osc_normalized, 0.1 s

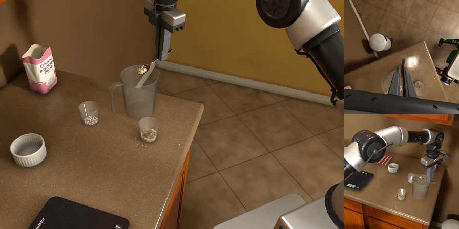R 672 171 197, 8 0 -100, -96 -26 -8, 7. Camera -127 546 728, 66 -35 -66, -43 -90 5

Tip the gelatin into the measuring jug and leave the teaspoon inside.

[0.006, 0.033, 0.020, -0.158, -0.051, 0.090, 1.00]
